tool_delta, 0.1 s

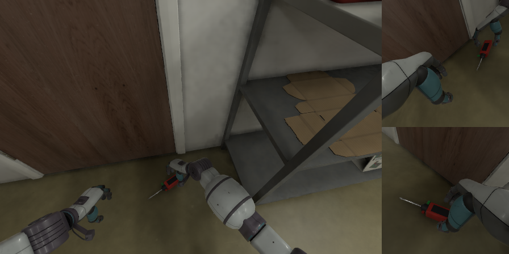R -90 884 347, -21 96 -17, -60 1 80, 68, tips 21 14 153, 30 102 154, 6 103 155. L -361 740 165, -1 100 0, -1 0 -100, 58, tips 21 -19 153, 30 -97 155, 5 -97 155. Base. Head -6 52. Camera 940, 0 78 62, 100 0 0

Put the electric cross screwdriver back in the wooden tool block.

R500502519499499499501t500500500i500500500m500500500 L500500500t500500500i500501500m500501500 B500500500 E501500
